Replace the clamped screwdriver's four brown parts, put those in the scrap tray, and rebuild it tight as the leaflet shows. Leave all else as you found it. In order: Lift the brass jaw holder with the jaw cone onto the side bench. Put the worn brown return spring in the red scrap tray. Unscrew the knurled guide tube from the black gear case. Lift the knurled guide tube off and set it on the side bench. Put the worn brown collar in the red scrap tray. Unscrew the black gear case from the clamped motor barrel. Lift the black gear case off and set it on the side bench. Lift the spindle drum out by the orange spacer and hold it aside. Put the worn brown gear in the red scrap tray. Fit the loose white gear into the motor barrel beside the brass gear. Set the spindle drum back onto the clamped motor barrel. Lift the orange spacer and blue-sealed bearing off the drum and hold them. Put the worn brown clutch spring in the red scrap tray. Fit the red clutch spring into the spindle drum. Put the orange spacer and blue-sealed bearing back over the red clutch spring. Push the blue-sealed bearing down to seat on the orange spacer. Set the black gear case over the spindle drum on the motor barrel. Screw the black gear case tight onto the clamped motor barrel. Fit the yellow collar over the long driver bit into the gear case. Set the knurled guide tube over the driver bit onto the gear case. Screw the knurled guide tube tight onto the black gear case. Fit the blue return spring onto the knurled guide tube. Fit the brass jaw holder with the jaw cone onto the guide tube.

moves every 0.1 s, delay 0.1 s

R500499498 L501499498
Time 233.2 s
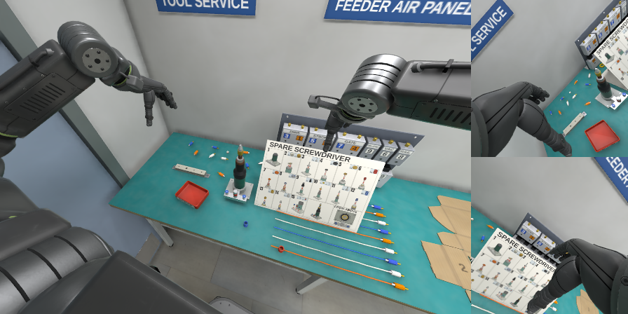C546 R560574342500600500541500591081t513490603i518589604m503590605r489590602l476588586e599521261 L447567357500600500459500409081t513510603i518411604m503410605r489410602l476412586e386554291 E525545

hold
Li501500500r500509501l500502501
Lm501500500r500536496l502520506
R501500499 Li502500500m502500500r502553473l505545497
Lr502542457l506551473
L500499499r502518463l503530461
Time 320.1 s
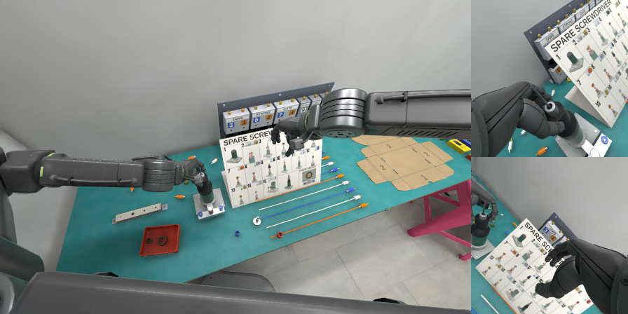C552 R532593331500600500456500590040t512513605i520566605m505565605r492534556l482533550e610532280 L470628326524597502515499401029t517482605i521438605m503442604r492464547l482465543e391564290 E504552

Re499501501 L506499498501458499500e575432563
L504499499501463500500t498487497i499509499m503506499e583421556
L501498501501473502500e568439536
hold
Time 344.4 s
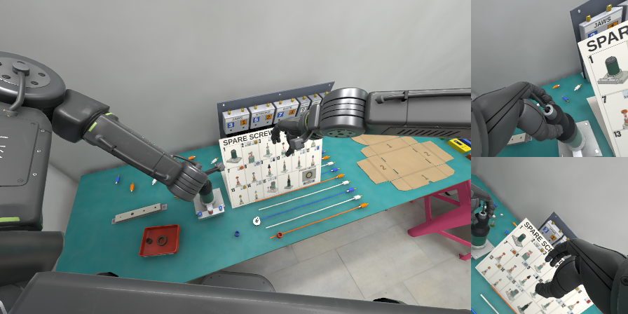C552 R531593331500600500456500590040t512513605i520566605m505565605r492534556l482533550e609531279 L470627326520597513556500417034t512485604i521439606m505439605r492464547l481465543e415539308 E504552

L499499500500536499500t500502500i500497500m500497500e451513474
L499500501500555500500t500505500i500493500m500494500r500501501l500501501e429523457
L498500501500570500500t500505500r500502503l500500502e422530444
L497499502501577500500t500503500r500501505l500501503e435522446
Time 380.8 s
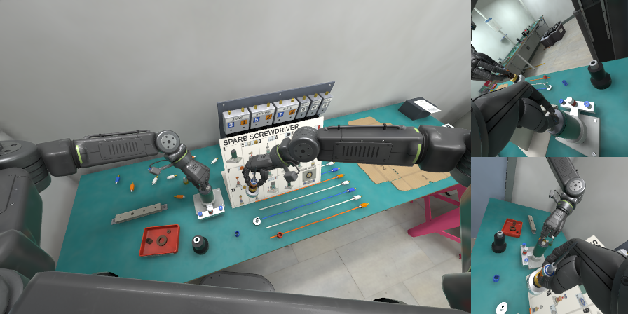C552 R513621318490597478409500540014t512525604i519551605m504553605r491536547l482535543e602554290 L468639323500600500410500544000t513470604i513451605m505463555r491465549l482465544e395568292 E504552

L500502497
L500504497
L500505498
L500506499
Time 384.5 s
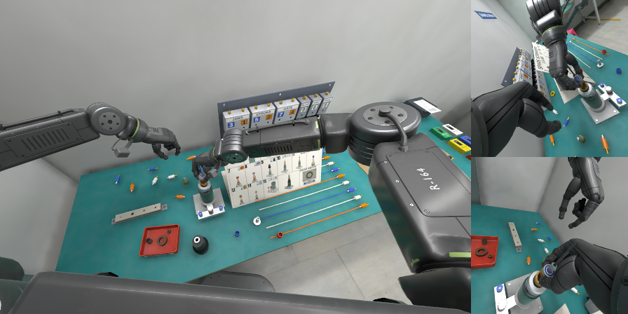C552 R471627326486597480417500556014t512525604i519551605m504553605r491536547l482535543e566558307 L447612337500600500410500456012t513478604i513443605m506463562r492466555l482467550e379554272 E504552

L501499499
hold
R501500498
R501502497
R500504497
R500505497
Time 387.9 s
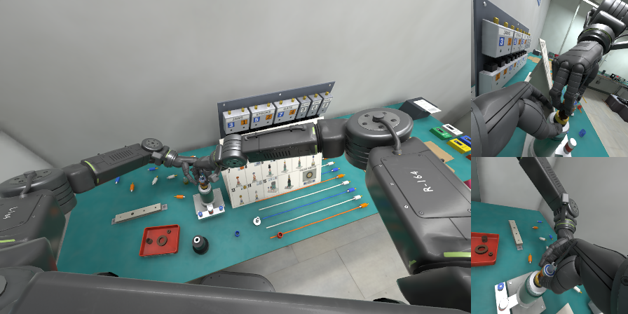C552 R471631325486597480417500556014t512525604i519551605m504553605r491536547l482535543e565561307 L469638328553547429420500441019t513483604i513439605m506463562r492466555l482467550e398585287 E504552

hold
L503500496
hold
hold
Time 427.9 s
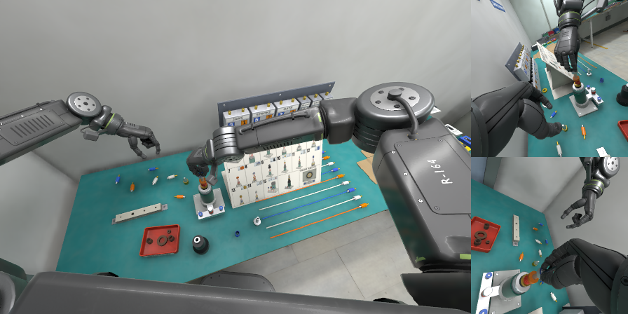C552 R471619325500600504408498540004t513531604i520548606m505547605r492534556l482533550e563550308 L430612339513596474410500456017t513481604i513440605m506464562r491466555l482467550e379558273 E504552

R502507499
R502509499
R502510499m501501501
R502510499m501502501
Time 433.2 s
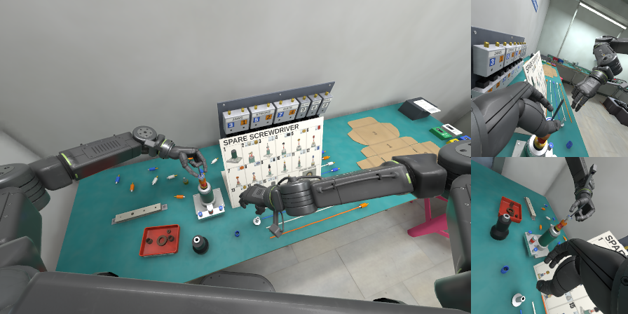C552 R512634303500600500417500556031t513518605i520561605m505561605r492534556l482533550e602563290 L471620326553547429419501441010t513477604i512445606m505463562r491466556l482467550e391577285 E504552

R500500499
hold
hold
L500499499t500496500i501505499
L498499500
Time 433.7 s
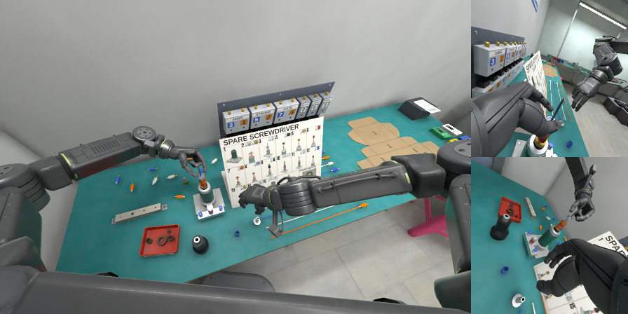C552 R511634303500600500417500556031t513518605i520561605m505561605r492534556l482533550e601563290 L470620326553547429419501441009t513476604i513446606m505463562r491466556l482467550e391577285 E504552

L498500501t500496500
L498501501i500502500r500500499l500500499
L500503500i500502500m500500499r500500498l500500498
L500504499i500499500m500500501r500501500l501500500
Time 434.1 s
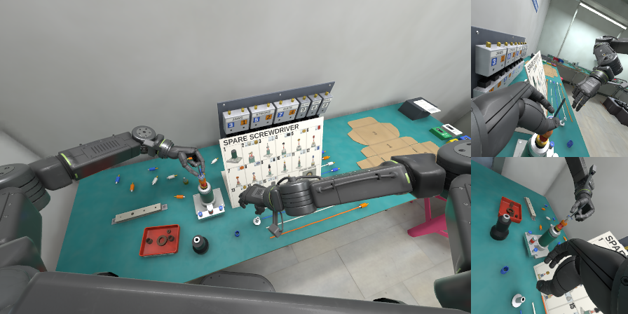C552 R511634303500600500417500556031t513518605i520561605m505561605r492534556l482533550e601563290 L470620327553547429419501441003t513472604i513450605m505463562r491466555l482467549e391577285 E504552

L500506498t500497499i500501499m500500499r500500499l501500500
L500507498t500499500i500501500m500500501r500500501l500500501
L500508499t500498500i500502500m500500499r500500499l500500499
L501508499t500499500m500500498r500500499
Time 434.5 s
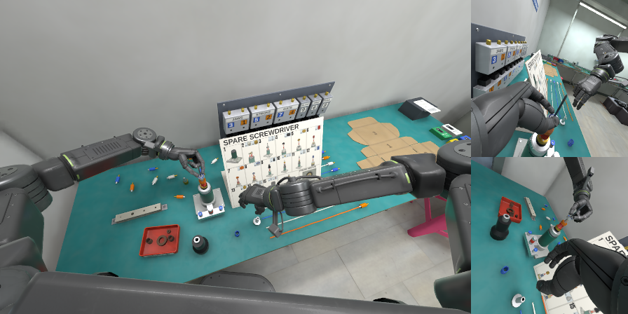C552 R511634303500600500417500556031t513518605i520561605m505561605r492534556l482533550e601563290 L470622327553547429419501441001t513471604i513451605m505463562r491466555l482467550e392578285 E504552

L501508499t500501501i500498501m500500501r500500501l500500501
L500509498i499498501m500500501l500500501
L500510498t497501500
L500512498t495501500e504509499
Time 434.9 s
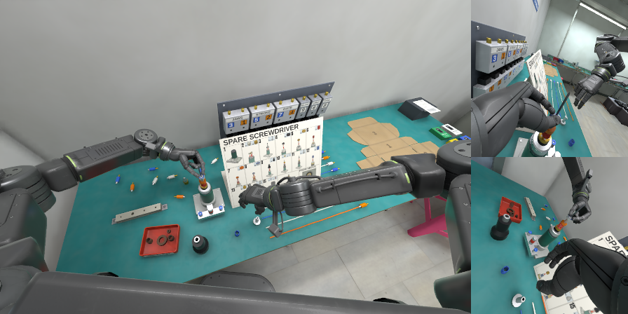C552 R511634303500600500417500556031t513518605i520561605m505561605r492534556l482533550e601563291 L469624328553546429419501441000t516471605i514452605m506463562r491466556l482467550e392579286 E504552

L500513498t494502500i498497501e505511499
L500514498i498496501
L500515498t493501500
L500515498t493501500i498495501
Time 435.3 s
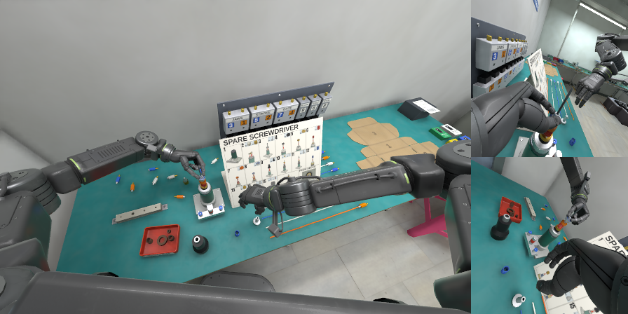C552 R511635303500600500417500556031t513518605i520561605m505561605r492534556l482533550e601564291 L469626328553546429419501441001t516472605i514452605m506463562r491466556l482467550e394582286 E504552

L500513498t492501499i497495501
L500511498501500499500i497494501
L500510497503500497500t492500499
Lt492500499
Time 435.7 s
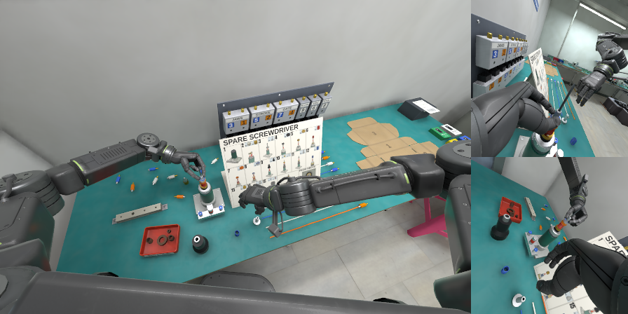C552 R511635304500600500417500556031t513518605i520561605m505561605r492534556l482533550e601564291 L469628328554546429420503441002t515473604i514452605m506463562r491466556l482467550e394583286 E504552

Lt491499499i496493501
L500509498t493501500i497494501
L500509498501500501500t497497499i499500500m500500499r500500499
Lt498497499i499501500m500500498r500500498l501500499
Ll501499498
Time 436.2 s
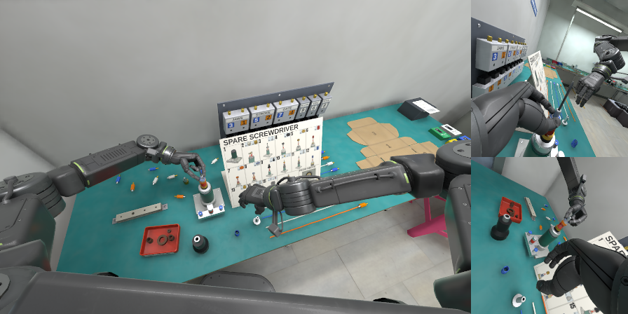C552 R511635304500600500417500556031t513518605i520561605m505561605r492534556l482533550e601564291 L469628328555546430420507441002t515473604i514452605m506463562r491466555l482467550e394584286 E504552

Lt497498500i499500500m500500498r500500498l501500498
L500506498499500504500t497500500i499498500m500500499r500500499l500500499
L500503498497500506500t496503500i498495501m500500501r500500501l500500501
L500500498497500506500t496505500i498492501m500500503r500500502
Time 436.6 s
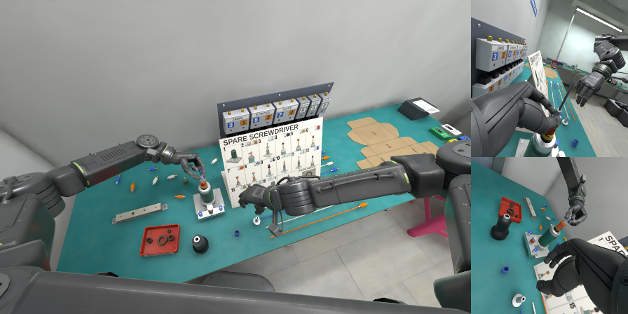C552 R511635304500600500417500556031t513518605i520561605m505561605r492534556l482533550e601564291 L469628328554546430420505441003t516473604i515452604m506463560r492466553l482467548e394583285 E504552

L500497498t496505500i498491501
L501494498t497505500i498490501r500500501l500500501
L501492498t499502500i497491501
L501492498
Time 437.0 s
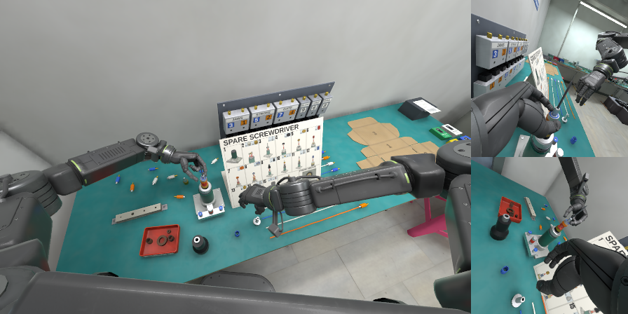C552 R511635303500600500417500556031t513518605i520561605m505561605r492534556l482533550e601563290 L470626327553547429420501441013t513478604i513442605m506463562r492466555l482467550e393582284 E504552

Li499500500
Li500502500
hold
hold
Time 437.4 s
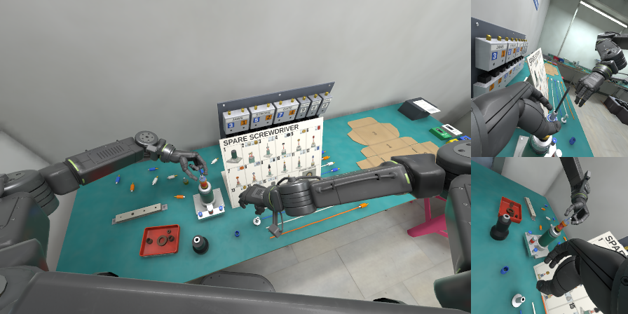C552 R511635303500600500417500556031t513518605i520561605m505561605r492534556l482533550e601564290 L470625327553547429420501441013t512478604i512443605m506463562r492466555l482467550e393581284 E504552

Li500502500
L501499500t500496500i501505500
L502499500i501505500
Li501505500
Lt500497500
L501500499t500499500i500501500
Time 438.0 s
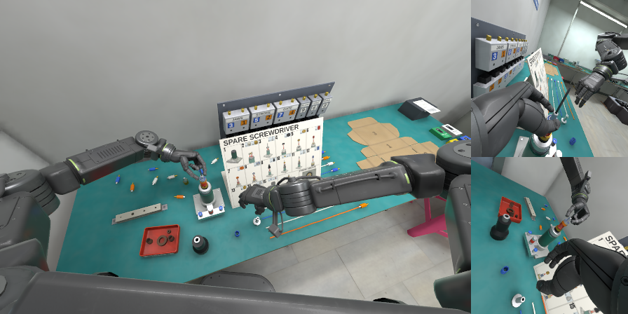C552 R511635303500600500417500556031t513518605i520561605m505561605r492534556l482533550e601564290 L470625327553547429420501441006t513474604i513448605m506463562r492466555l482467550e393581285 E504552

L501500499t500498500i500503499m500500499r500500499l500500499
Lt500501500i500501500m499500500r500500501l501500500
L501501499t500499500i500502500r500500501
L501503499t500498500i500502500m500500499r500500499l500500499
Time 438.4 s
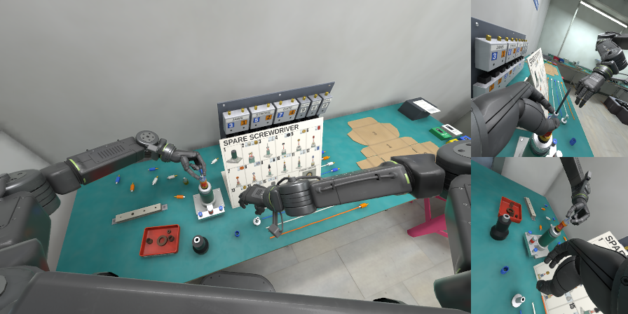C552 R511635303500600500417500556031t513518605i520561605m505561605r492534556l482533550e601564290 L470625327553547429420501441004t513473604i513450605m505463562r492466556l482467550e393581285 E504552

L500505499t500500501i500499500m501500500r500500499l500500501
L500506499t500499500r500499500l500500501
L500507499m500500501r500500501l500500501
L500507499
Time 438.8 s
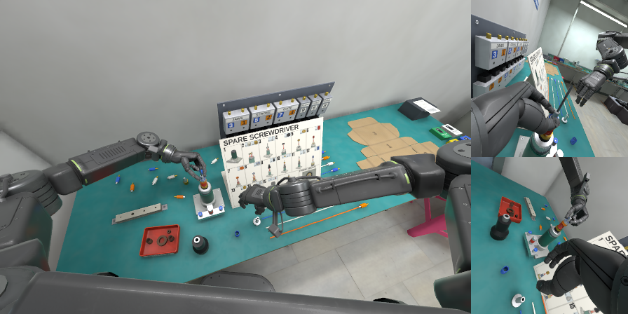C552 R511635303500600500417500556031t513518605i520561605m505561605r492534556l482533550e601564290 L470627327553547429420501441003t513472604i513450605m506463562r492466555l482467550e394582285 E504552

L501508499
L501508498
L501510498t498497499i500502499m500500499r500500499l500500499
L500510498502500497500t497497499m500500498r500500498l500500498
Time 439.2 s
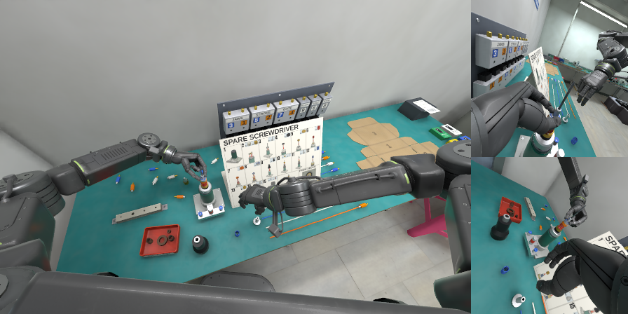C552 R511635303500600500417500556031t513518605i520561605m505561605r492534556l482533550e601564291 L470628328553547429420501441004t516473604i514450605m505463562r492466556l482467550e394583286 E504552

L500509498504500494500m500500497r500500498
L500508497505500494500r500500498
L500508497
hold
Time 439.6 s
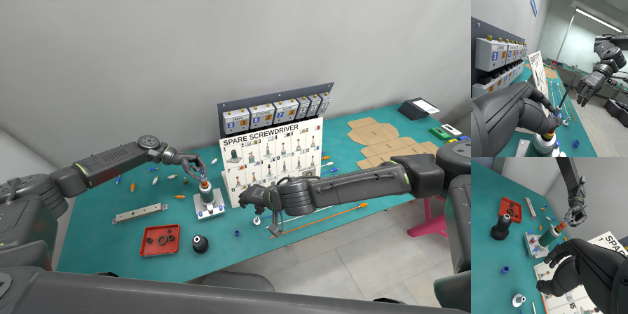C552 R511635303500600500417500556031t513518605i520561605m505561605r492534556l482533550e601564291 L470629328556546431420509441004t517473604i515450605m505463560r492466553l482467548e395585285 E504552

hold
hold
L500504498497500505500t497497500l501500499
L501502498494500508500t499499500i500501500l500500499
L501499498494500508500t500501500i500499500l500500501
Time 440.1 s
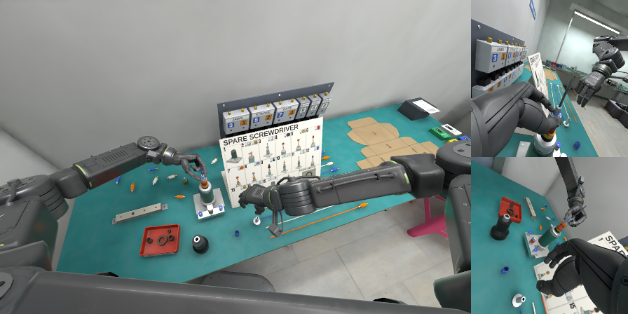C552 R511635303500600500417500556031t513518605i520561605m505561605r492534556l482533550e601564291 L470629328556546431420508441004t517473605i515450605m505463560r492466553l482467548e395585285 E504552

L501496498l500500501
L501493498t500502500i500498500
L500491498t500502500i500497500
Lt500502500
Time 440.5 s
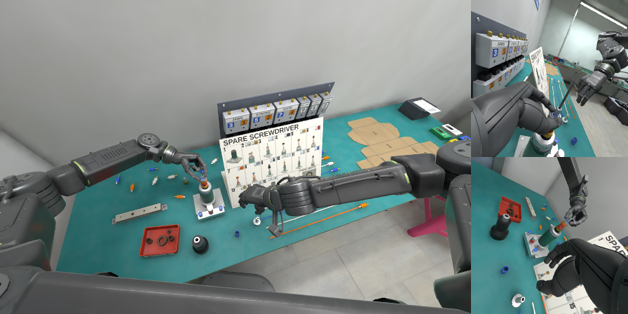C552 R511635303500600500417500556031t513518605i520561605m505561605r492534556l482533550e601563290 L470627327553546429420501440006t517475605i515448605m505463560r492466553l482467548e394583285 E504552

Lt498502500i499498501m500500501r500500501
Lt497502500i498498501m500500502r500500502l500500501
Lt497502500i498498500m500500502
Lt497501500
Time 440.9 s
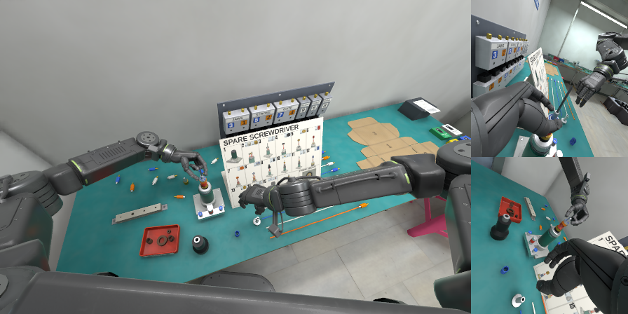C552 R511635303500600500417500556031t513518605i520561605m505561605r492534556l482533550e601564290 L470626327553546429420500441011t514478605i513445605m505463562r492466555l482467549e394582285 E504552

Li499499500m500500501r500500501
L501499498501500500500t499497500i499501500l501500501e500497503
L502498497503500497500t500494500i500503500
L502497497506500493500i500504500
L501497497508500489500t500496500i500504500
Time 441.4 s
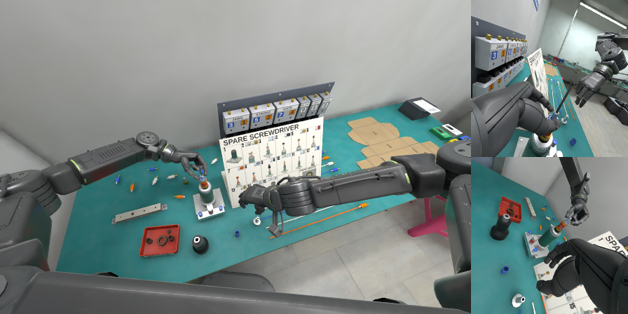C552 R511634303500600500417500556031t513518605i520561605m505561605r492534556l482533550e601563290 L470626327554547430420504441005t513473605i513447605m505463562r492466555l482467550e393582284 E504552

L501498497509500488500i500501500e502516491
L500499498507500491500t500494498i501505498m500500499r500500499l500500499
Lt501489497i502510497m500500497r500500497l500500498
L500502499t501489496i502510497
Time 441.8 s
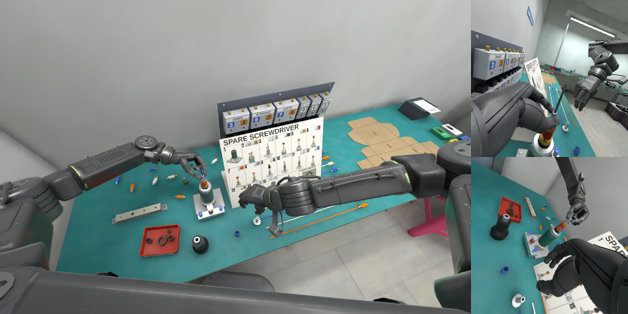C552 R511635303500600500417500556031t513518605i520561605m505561605r492534556l482533550e601563290 L471625327559546434421517442000t513469604i514451604m505463561r492466554l482467549e393585282 E504552

L501503499m500500497r500500497l501500498
L501505499i501509497m500500497l501500498
L501506499r500500498
L501508499t499491497m500500497r500500498l500500498
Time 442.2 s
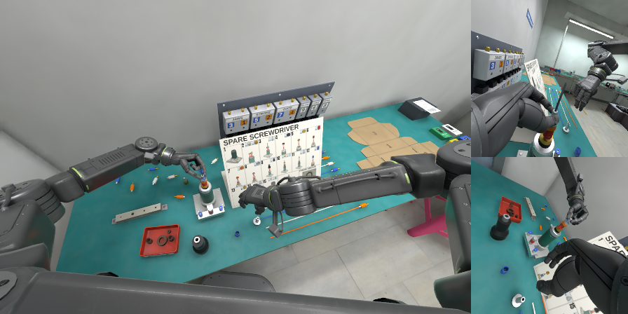C552 R511635303500600500417500556031t513518605i520561605m505561605r492534556l482533550e601564290 L471626327559546434421518442000t515468603i514451605m506463557r492467551l483467547e394586282 E504552

L501509499r500500498l500500498
hold
Lt494493498m500500498r500499498l500499498
hold
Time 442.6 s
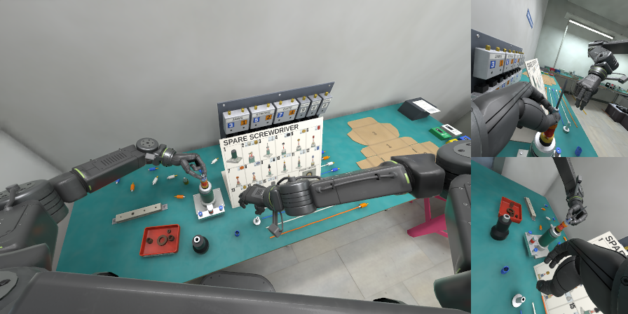C552 R511635303500600500417500556031t513518605i520561605m505561605r492534556l482533550e601564291 L471627328559546434421518442000t519467603i514451605m506463555r492466549l482467545e395587283 E504552

hold
Lt491494498i501511496m500499499r499499499l500499499
hold
Lt490495498i501509497
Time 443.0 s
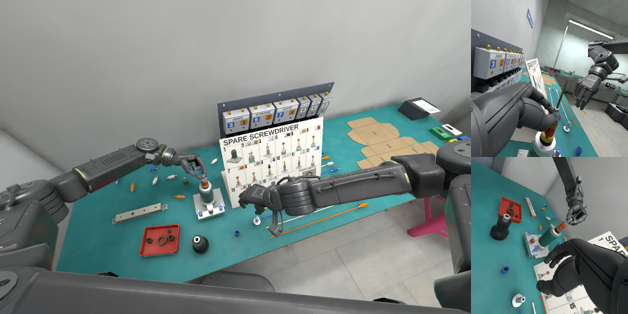C552 R511635303500600500417500556031t513518605i520561605m505561605r492534556l482533550e601564291 L471627328559546434421518442000t519467603i513451605m506462553r491465548l482465543e395587283 E504552

L501503498499500501500t491497499i501507498r500499499
L501500498499500502500t491498499i501505498r500499500
L501498498498500503500t492499500i501504499m500500501l500500501
L501497498t493500500i501503499m500501502r500500502
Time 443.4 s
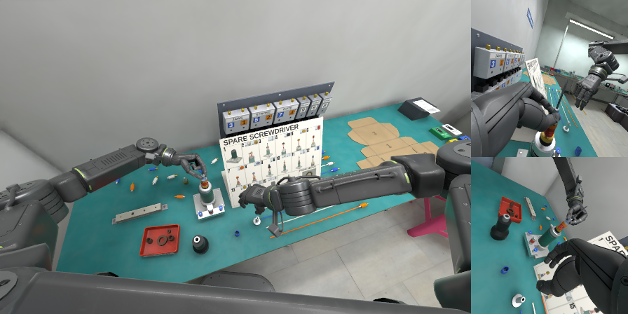C552 R511635303500600500417500556031t513518605i520561605m505561605r492534556l482533550e601564290 L471627327559546433421517442000t518467603i513450605m506462553r491464547l482465543e395587283 E504552

L501498498499500503500m500501503l500501502
Lt495500499i500503499r500501502
Li500502500m500500502r500501502l501501502
Lt496500500m500500502
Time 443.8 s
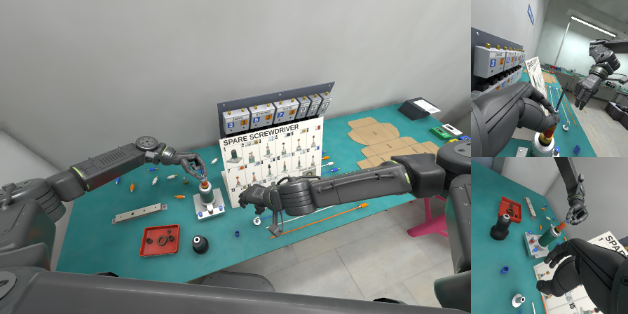C552 R511635303500600500417500556031t513518605i520561605m505561605r492534556l482533550e601563290 L471626327558546433420514441000t515469604i514450605m506463556r492465550l482466545e394586282 E504552

Lr500500501
Li500502499r500500501l500500501
Lm500500501
Lt497500500i500501500
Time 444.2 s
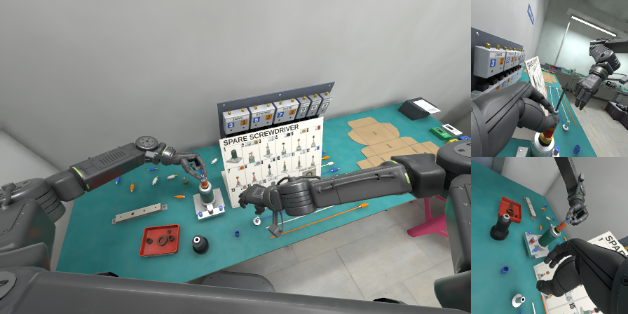C552 R511635303500600500417500556031t513518605i520561605m505561605r492534556l482533550e601563290 L471626327558546433420514441000t515469604i513450605m506463558r492466551l482467547e394586282 E504552

L501500498t499500500
L501499498499500501500t500501500i500499500m500500499r500500499l500500499
L502498497i500499500
L503497496t500502500i500498500
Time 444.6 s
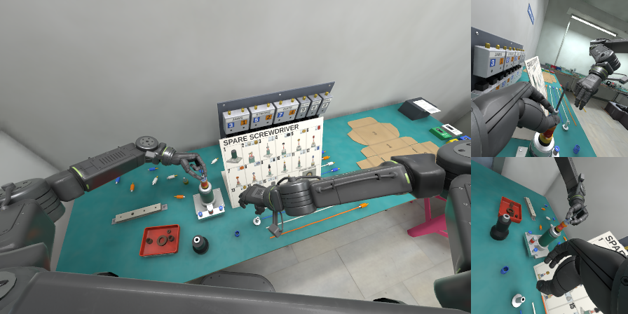C552 R511635303500600500417500556031t513518605i520561605m505561605r492534556l482533550e601563290 L471626327557546433420513441001t515470604i513449605m506463557r492466551l482467546e394586282 E504552

hold
L502498496
hold
hold
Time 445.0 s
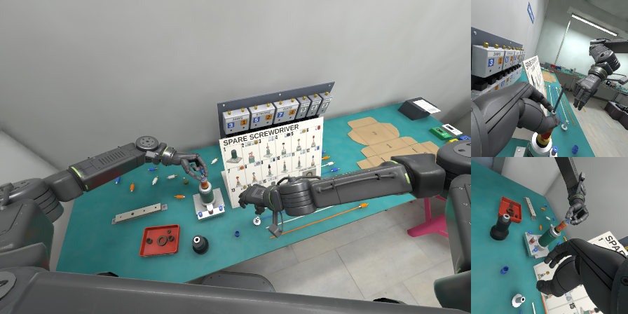C552 R511635303500600500417500556031t513518605i520561605m505561605r492534556l482533550e601563290 L471626326557546432420513441003t515472604i513448605m506463557r492466551l482467546e393585282 E504552

Lt500501500m500500501r500500501l501500501
Lt499502500m500501503r500500502l501501502
Lt498500500i500502500m499500505r500501505l501501504
L500500499t498496499i500504499r500501503l500500503
L499500499t499499500i500502500r500500502
L499501499t500498499i500502499
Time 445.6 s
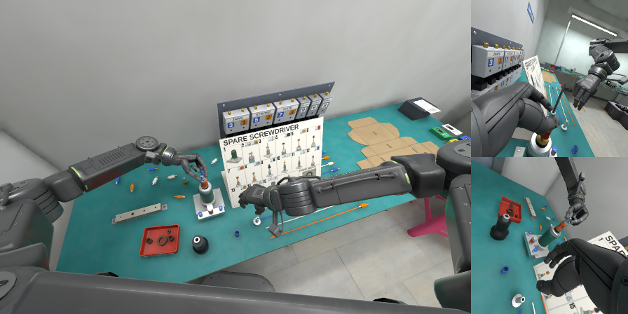C552 R511635303500600500417500556031t513518605i520561605m505561605r492534556l482533550e601563290 L471626326557546432420513441002t513471604i513450605m505463562r492467555l482467550e393585282 E504552

Lt500494498i501506498m500500498r500499498l500500498
L500502499
L501502499t500495499m500500497r500500498l501500498
L501504499m500500497r500500498l501499498
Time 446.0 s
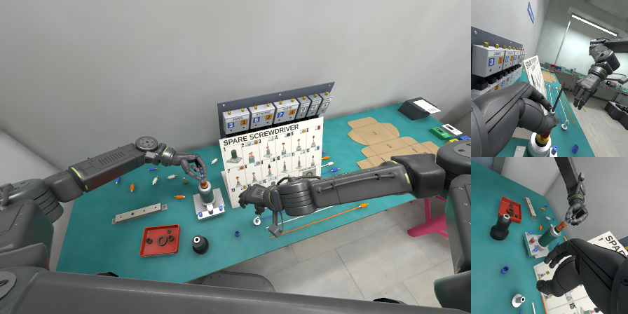C552 R511635303500600500417500556031t513518605i520561605m505561605r492534556l482533550e601563290 L471626326557546432420513441000t513469603i514452604m505463561r492466553l482467548e393585282 E504552

L501505499t500497499i500503499r500500498
L500507499t499497499m500500497r500500498l500500498
L500508499i500504499r500500498l500500498
Lt496498500m500500497r500500498
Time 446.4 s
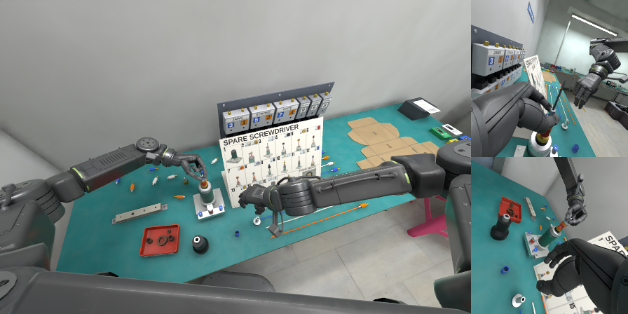C552 R511635303500600500417500556031t513518605i520561605m505561605r492534556l482533550e601564290 L471627326557546432420513441000t517468603i514452604m505463557r492466551l482466546e394586282 E504552

Lt495498500r500499498
L500505499
Lt493497499l500499499
hold
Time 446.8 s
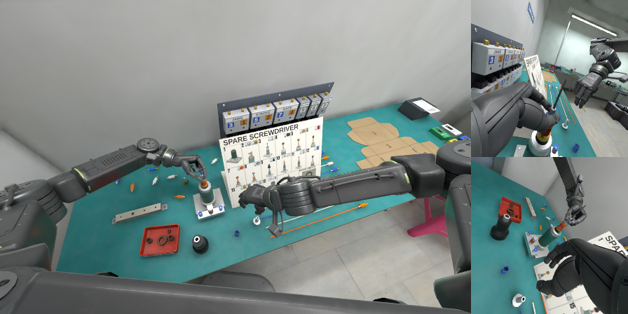C552 R511635303500600500417500556031t513518605i520561605m505561605r492534556l482533550e601564291 L471628327558546432420513441000t517467603i514453604m505463555r492465549l482466545e394587283 E504552

hold
L500502499t496499500i500502500
L500499499500500501500t500501500i500501500l500501500
L500497499499500502500i500499500
L501495499t500502500i500498500
L501493500497500504500t500502500i500497500
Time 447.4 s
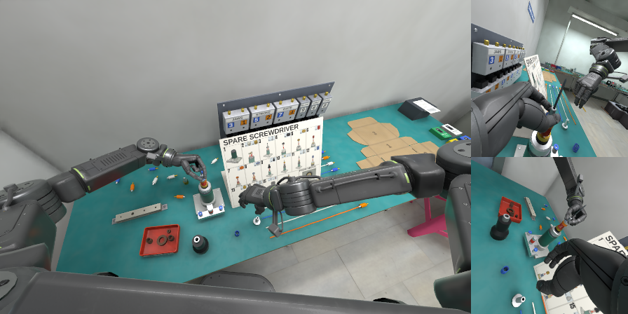C552 R511635303500600500417500556031t513518605i520561605m505561605r492534556l482533550e601563290 L471627326557546432420512441000t518469604i514452605m505463555r492465549l482466544e394586282 E504552

L501493500496500506500t500503500i500497500
L500493501495500507500t498507500i499494500m500500502r500500502l500500501
L500494502495500507500t497507501i499494501r500500503l501501504
Lt496506501i499495501m500500506r500501503
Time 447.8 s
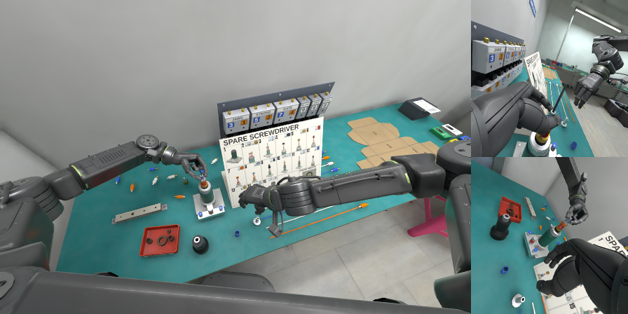C552 R511634303500600500417500556031t513518605i520561605m505561605r492534556l482533550e601563290 L471626326554546430420505441006t517474604i514447605m505463556r492465550l482466545e393584283 E504552

L500498500498500503500r500500502l500500502
Lt498502500m500500504r500500502l500500501
L500499499500500501500i500499500l500500501
Lm500500502r500500502
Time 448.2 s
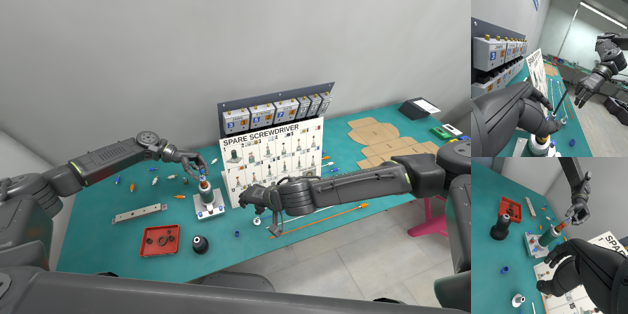C552 R511635303500600500417500556031t513518605i520561605m505561605r492534556l482533550e601563290 L471625327553547429420501441013t513478604i513443606m505463561r492465553l482467548e393583284 E504552

Lm500500501l500500501
L499499500t500502500i500498500l500500502
L494495507r500501501
L488490515501500501500t500502500
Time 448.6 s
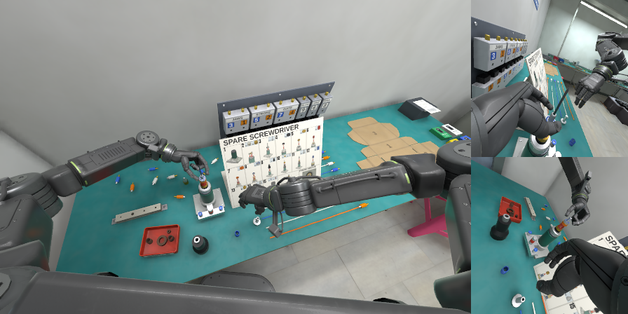C552 R511635303500600500417500556031t513518605i520561605m505561605r492534556l482533550e601563290 L470625327553547429420500441015t513480604i513441606m505464562r492466555l482467550e393583284 E504552

L486485520507500505500
L486483519515500511500
L490480514523500516500e487472501
L492478510528500520500
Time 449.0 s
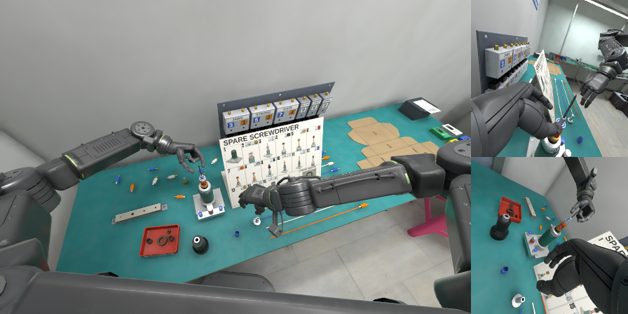C553 R511635303500600500417500556031t513518605i520561605m505561605r492534556l482533550e601563290 L466621333548560435420500441016t513481604i513440606m505464562r492466555l482467550e392578285 E504552

L496475506530500522500
L498475503531500522500
L500478500531500522500
L501483498529500521500
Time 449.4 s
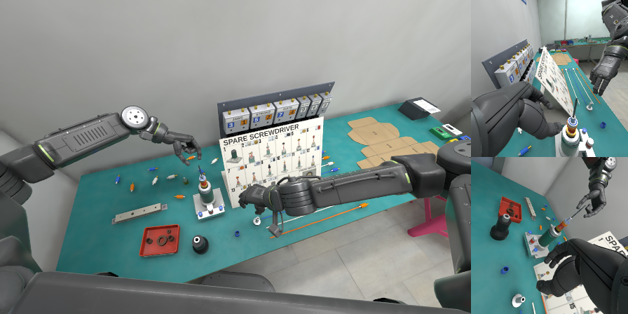C552 R511634303500600500417500556031t513518605i520561605m505561605r492534556l482533550e601563290 L464615336532584456419500441016t513481604i513440606m505464562r492466555l482467550e388570284 E504552

L502489498521500515500
hold
L501497499
hold
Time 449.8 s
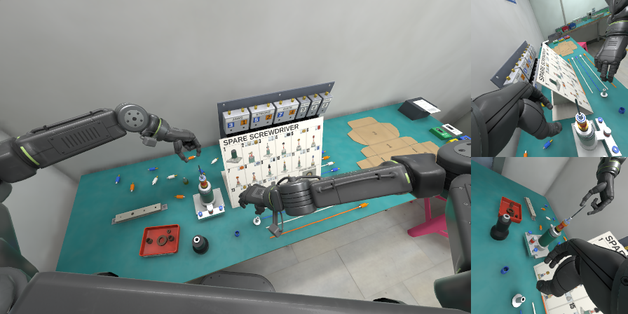C552 R511634303500600500417500556031t513518605i520561605m505561605r492534556l482533550e601563290 L464612337518595476420500441016t513481604i513440606m505464562r492466555l482467550e385564282 E504552

hold
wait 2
Lt500503501i500496501m500500504
Lt500512502i501486502m499498518
Lt500522500i503480500m498480535
